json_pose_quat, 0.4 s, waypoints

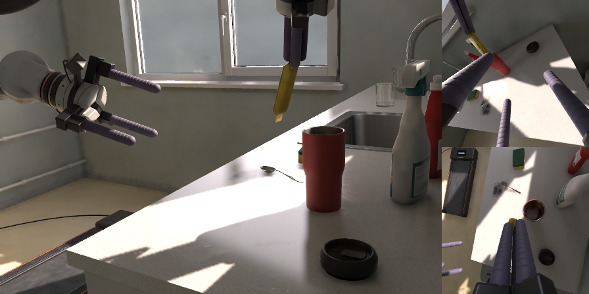R 843 -333 296, 46 25 -85, 76 -60 23, 9. L 682 -122 205, 28 -90 -33, -92 -16 -36, 100. Camera 117 -642 350, 81 53 -26, 53 -85 -6
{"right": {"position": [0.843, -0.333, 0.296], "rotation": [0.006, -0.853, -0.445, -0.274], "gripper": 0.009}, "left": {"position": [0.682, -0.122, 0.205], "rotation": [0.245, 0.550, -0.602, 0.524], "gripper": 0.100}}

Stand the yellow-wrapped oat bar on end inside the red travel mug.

{"right": {"position": [0.891, -0.362, 0.299], "rotation": [-0.169, -0.857, -0.418, -0.250], "gripper": 0.008}}
